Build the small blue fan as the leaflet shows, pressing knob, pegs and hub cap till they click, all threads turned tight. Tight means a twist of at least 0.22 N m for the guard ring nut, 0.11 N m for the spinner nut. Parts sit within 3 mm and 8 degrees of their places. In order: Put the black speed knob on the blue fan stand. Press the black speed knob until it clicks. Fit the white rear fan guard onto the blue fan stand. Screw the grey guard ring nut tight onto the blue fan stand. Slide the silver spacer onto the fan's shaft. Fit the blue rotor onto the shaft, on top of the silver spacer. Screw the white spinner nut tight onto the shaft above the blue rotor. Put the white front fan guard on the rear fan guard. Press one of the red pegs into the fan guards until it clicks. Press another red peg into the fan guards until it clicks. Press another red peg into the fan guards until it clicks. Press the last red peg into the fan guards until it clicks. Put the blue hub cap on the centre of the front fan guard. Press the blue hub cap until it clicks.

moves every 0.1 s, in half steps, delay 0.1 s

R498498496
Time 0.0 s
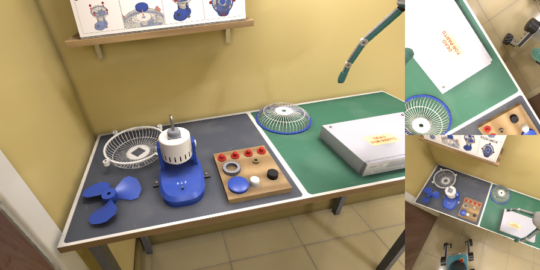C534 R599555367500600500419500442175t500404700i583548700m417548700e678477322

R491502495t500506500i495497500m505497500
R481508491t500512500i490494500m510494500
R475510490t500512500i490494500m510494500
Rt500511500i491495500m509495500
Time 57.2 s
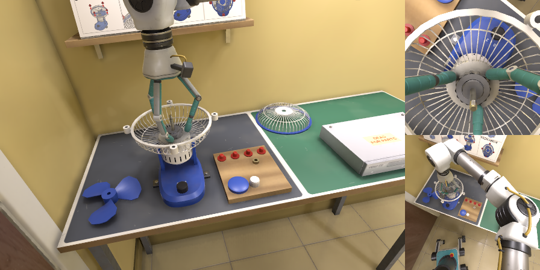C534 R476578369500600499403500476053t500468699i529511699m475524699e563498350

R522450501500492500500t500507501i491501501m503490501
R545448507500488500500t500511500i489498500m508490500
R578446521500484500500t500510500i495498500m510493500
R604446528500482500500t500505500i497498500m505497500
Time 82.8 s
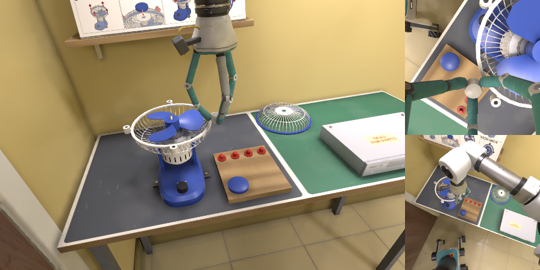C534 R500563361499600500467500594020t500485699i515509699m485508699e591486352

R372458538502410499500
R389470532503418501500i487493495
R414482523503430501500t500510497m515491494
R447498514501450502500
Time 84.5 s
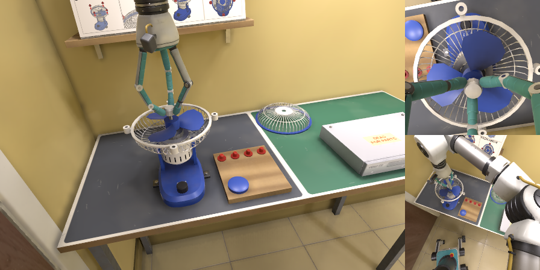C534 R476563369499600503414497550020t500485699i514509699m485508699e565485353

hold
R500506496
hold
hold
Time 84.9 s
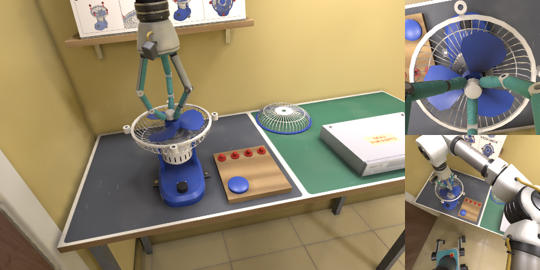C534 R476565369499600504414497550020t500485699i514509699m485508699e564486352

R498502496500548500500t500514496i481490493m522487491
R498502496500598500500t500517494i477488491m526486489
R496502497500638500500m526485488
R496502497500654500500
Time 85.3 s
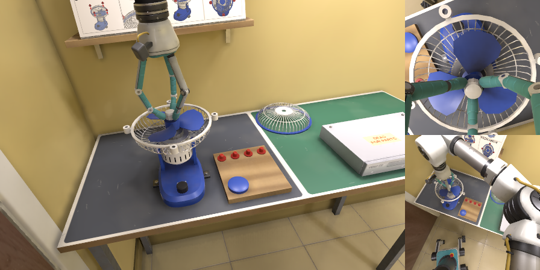C534 R476565369500600504431497573019t500486698i514509698m486509699e564486352

R496502497502660499500m525485489
R497502499502662499500
R497502499502662499500
R498502501503662501500
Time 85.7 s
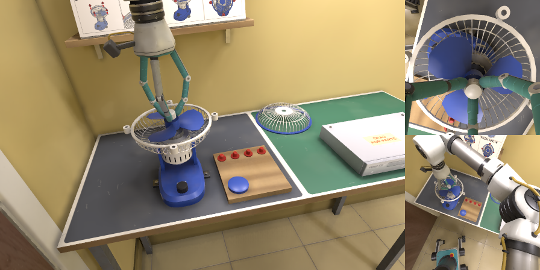C534 R475565369503600503510497599019t500486698i514508698m486509699e561487352

R498502501503664501500e490508498
R501502502502664499500i476490491
R501502502500664500500
R501502502500662500500
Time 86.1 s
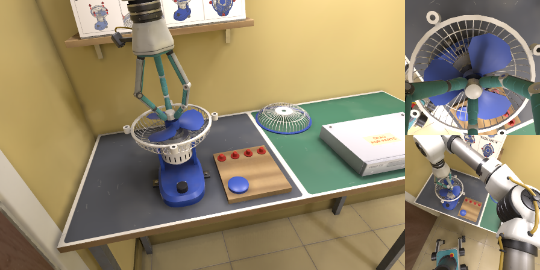C534 R475565369504600500583496555019t500486698i514509698m486509699e559488351

R503502501502662499500
R503502501502662499500
R504502500502662499500
R504502500502664499500
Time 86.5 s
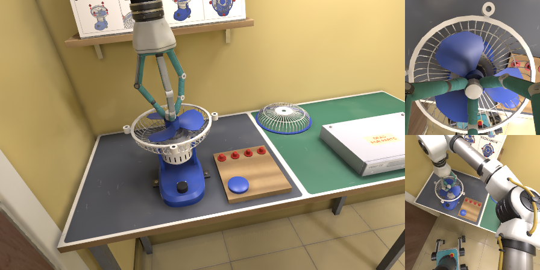C534 R475565369503600498598496482019t500486698i514509698m486509699e559490351

R506500499500664500500
R505500497500664500500
R505500497500662500500
R505500496502662499500
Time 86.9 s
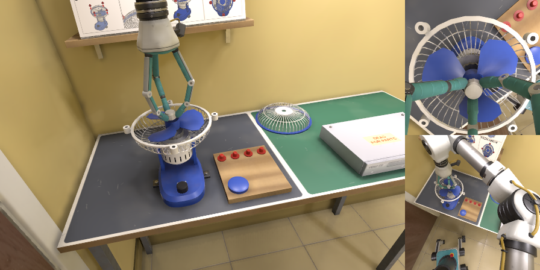C534 R475565370500600496538497408019t500486698i514509698m486509699e562492351

R504500494502662499500
R504500494502662499500e512504501
R504500494500664500500
R502500495500664500500
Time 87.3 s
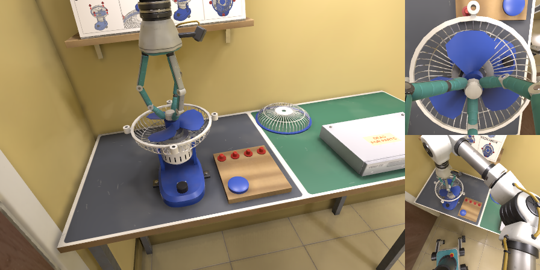C534 R476565369497600498454497411019t500486698i514509698m486509699e564493351

R501500493500664500500
R499498494500654500500t499512497i482492494m519488492
R499498494500610500500t500504499i494497498m507496498
R500498496502552499500t500499500i501500500m499500500
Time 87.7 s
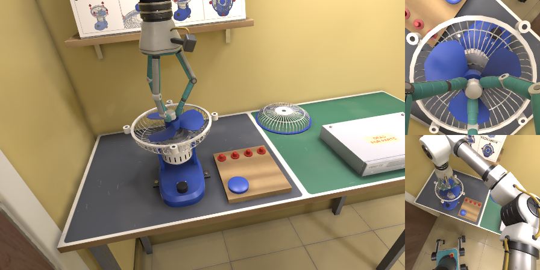C534 R476565369497600501402497478019t500486699i514509699m486509699e565494351

R498498496502474499500t500499500i501501500m499501500
R498498496503410496500t500498500i501501500m499500500
R498498496503366496500t500498500i501501500m499501500
R498496496503346496500t500497500i502501500m498502500
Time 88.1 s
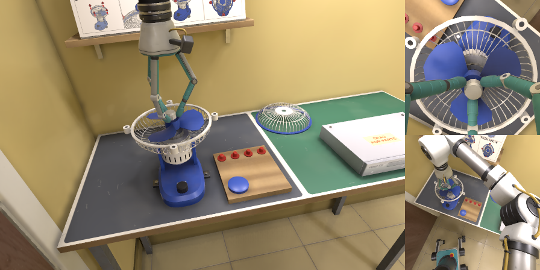C534 R476566369498600502406499466024t500483699i516510699m483510700e565494351

R498496496503340496500m498502500
R499496498503338496500t500498500
R499496498503338496500t500498500i501500500m499500500
R499496498501338497500t500497501i502500501
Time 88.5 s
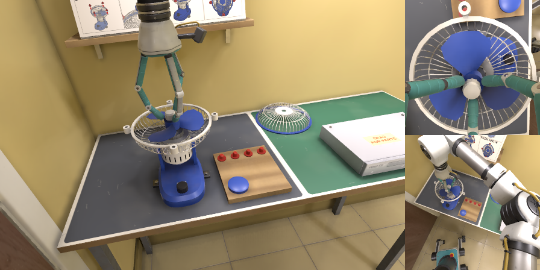C534 R476565369498600501465501406029t500480699i517511699m481512700e565492352

R499496498501338497500
R499496498501338497500
R499496498501338497500
R498496496501338497500
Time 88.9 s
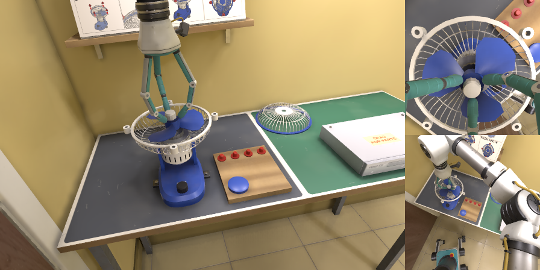C534 R476565369499600500551501414032t500478700i519511700m481512700e564491352

R498496496501338497500
R498496496501338497500
R501496497501338497500
R501498497499336498500
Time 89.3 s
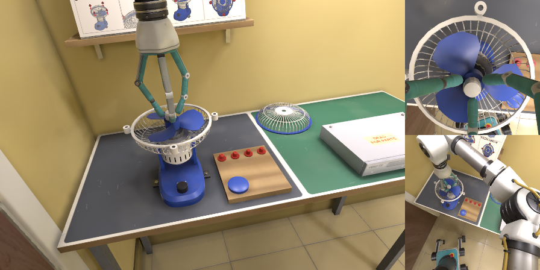C534 R475565369500600500599500485032t500478700i519511700m481512700e563489352

R501498497499336498500
R498498496499338498500t500504500i497498500m503498500
R498496496500338500500t500506500i495497500m505497500
R498496496500346500500t500506500i495497500
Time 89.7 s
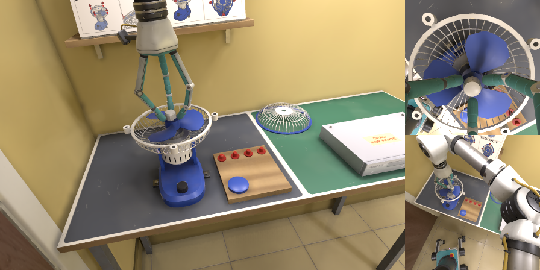C534 R476565369501600500581499559031t500479700i519511700m481511700e563488352

R499496498500386500500t500506500i495497500m505497500
R501496497499434498500t500501500i500500499m505497500
Rt500508497i491494496m510495496
Rt500514494i482488492m518492492
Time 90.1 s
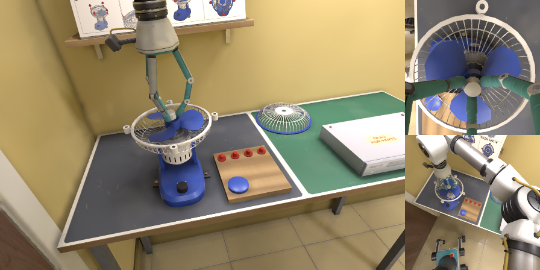C534 R476565369501600501523499597022t500483700i516510700m485507700e563488352

Rt500515494
Rt500514495i482488493
Rt500513496m517494494
R499496498501524502500
R499496498501568502500i482487493
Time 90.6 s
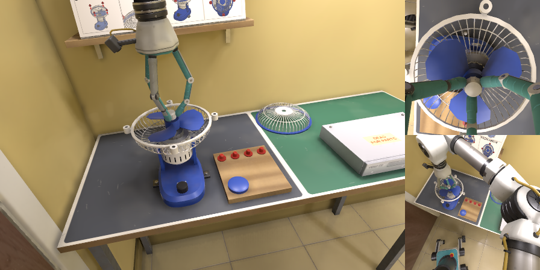C534 R476565369501600500521499598019t500485699i514509699m486507699e562488352

R499496498501610502500
R499496498500636500500t500515495i479487492m519492493e496500500
R497496499502646499500t500517494i476486490m521491491
R497496499502650499500t500519493i474485489m524489490
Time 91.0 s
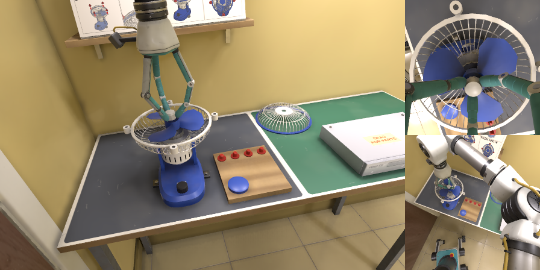C534 R476565369501600500563500578019t500485699i515508699m487507699e563488352

R500496500502650499500
R500496500503650501500
R500496500503650501500
R502496499502652499500
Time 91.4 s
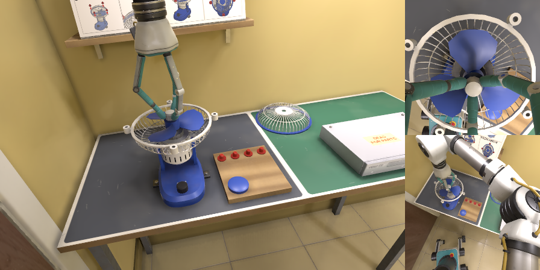C534 R475565369501600500600499508018t500485699i515508699m487507699e562488352

R502496499502652499500
R502496499500652500500
R504496498502650499500
R504496498502650499500
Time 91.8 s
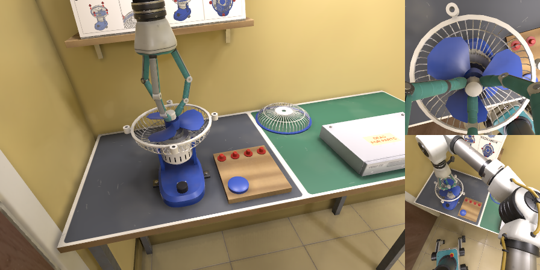C534 R475565369501600500581499441018t500485699i515508699m487507699e562490352

R504496498502650499500
R505496497502652499500
R505496496502652499500
R505496496502652499500
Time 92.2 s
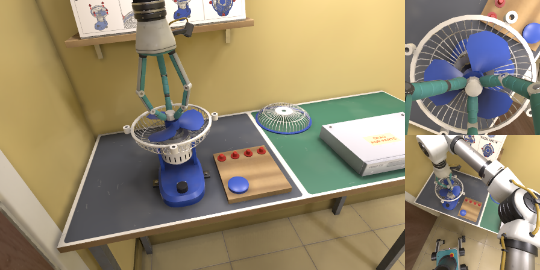C534 R475565369501600500502500400018t500485699i515508699m487507699e562491352

R504496494500650500500m525490490
R504496494500650500500
R504496494500650500500
R501496493502652499500e502502499
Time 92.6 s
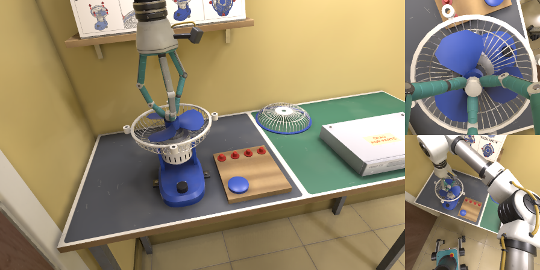C534 R475565370500600500428500430018t500485699i515508699m487508699e563493351

R501496493502626499500t500509497i487492495m513495495
Rt500499500i499500500m500499500
R499496494500510500500t500499500i501500500m499500500
R499496494500440500500t500499500i501501500m499500500
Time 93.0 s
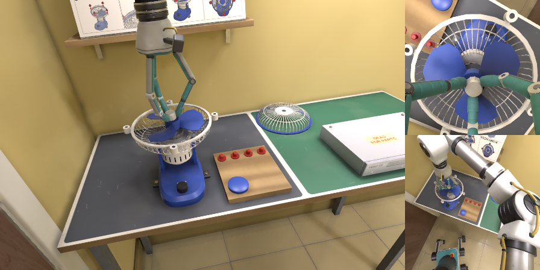C534 R476565370500600500400500493020t500484699i516509700m487508699e563493351

R500498496499386498500t500499500i502501500m499501500
R500498496499354498500t500498500i502501500m499502500
R500498496499342498500t500495500i503502500m497504499
R498498496498338501500i502501500
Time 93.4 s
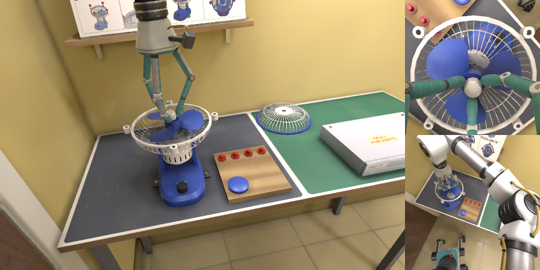C534 R476565369501600500413501450025t500482699i518510700m484509700e562492351

R501498497498338501500m497501500
R499498498500338500500
R499498498500338500500
R498496496500336500500
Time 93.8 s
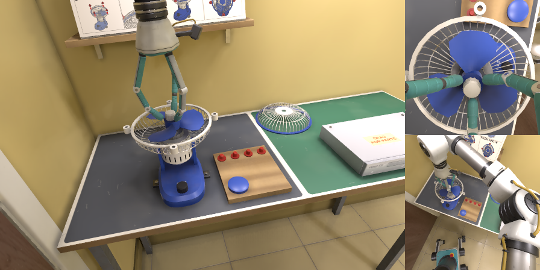C534 R476565369500600500484500401032t500478699i520511700m480512699e563491352

R500496496500336500500
R501496497500336500500t500499500
R501498497500338500500
R501498497499338498500
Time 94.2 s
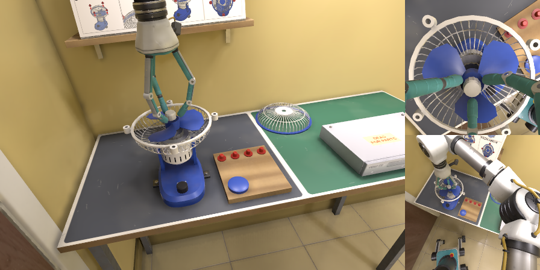C534 R475565369501600500567500426033t500478699i520511700m480511699e562490352

R499498498499338498500
R498498496499336498500
R498498496498336501500
R500496496498336501500
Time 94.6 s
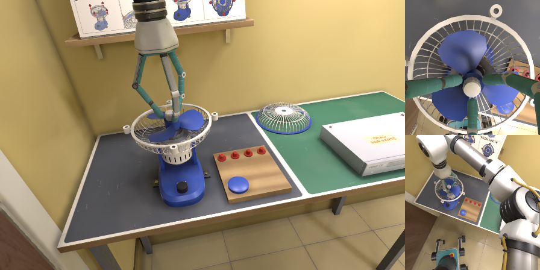C534 R476565369501600500600499505033t500477699i520511700m480511699e562489352

R501496497498338501500
R501496497500338500500
R499498498500338500500
R499498498500336500500
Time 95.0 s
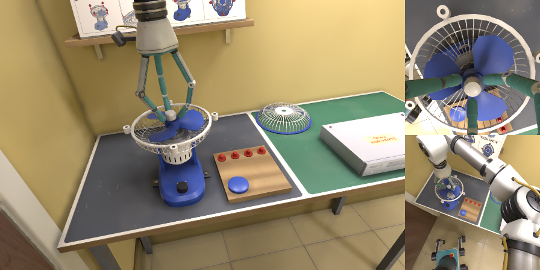C534 R476565369501600500567499574033t500477699i520511700m480511699e562488352

R501498497499336498500t500504500i495497500m504498500
R501498497499336498500
R500498496499364498500t500504500i495497500m504498500
R500498496498412501500t500504500i499499499m504498500
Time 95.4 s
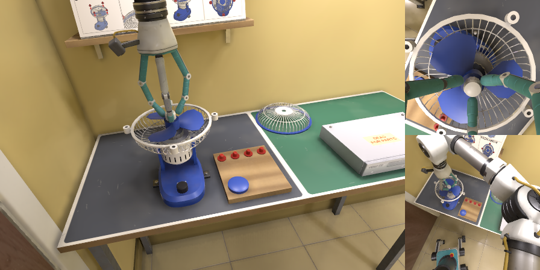C534 R476565369501600501474500596026t500480699i516509700m483510699e563487352

Rt500504500i499499499m504498500
R501498497500484500500t500504500m501500500
Rt500505498i490494497m508495497
Rt500512496i481489493m517490493
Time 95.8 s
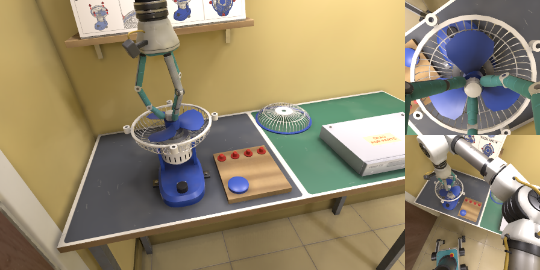C534 R476565369500600500439500580023t500483699i516510700m485509700e563487352

Rt500518493i474485489m525486489
R499496498500508500500
R501496497500550500500i476487490
R499496498500598500500
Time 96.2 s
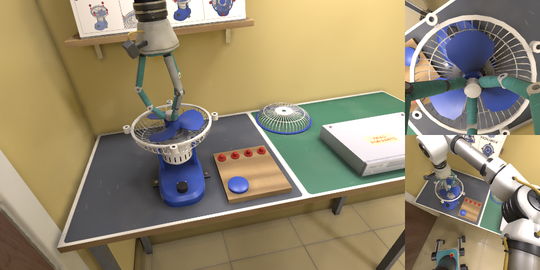C534 R475565369501600500439500579019t500485698i514508699m486508699e563487352

R499496498502636499500t500513496i479490492m520488492
R499496498502654499500t500510497i482493494m516490494
R501496497502662499500
R501496497503664501500t500511496i481494493
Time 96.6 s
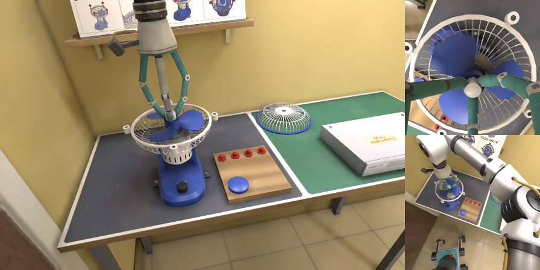C534 R475565369501600500485500599019t500484699i515507699m487508699e562487352

R501498497503664501500e500502500
R501498497503664501500t500513495i479493492m518489492
R501496497500664500500t500515495i476491491m520487491
R501496497500664500500t500517494i474490490m523486490
